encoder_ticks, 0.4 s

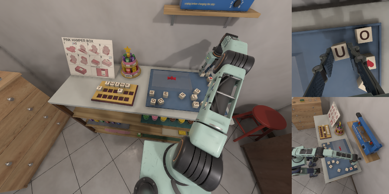R joints 24 64 4 39 2 69 -32, 712 -261 886, 17 2 -98, 16 -99 0, 33. Torso joints 304. Base. Camera -7 144 1431, 59 7 -81, 12 -99 0
2321,2777,2089,2489,2070,2829,1680,33,304,0,0,2048

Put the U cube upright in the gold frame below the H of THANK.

2284,2644,2086,2646,2068,2802,1729,27,304,0,0,2048
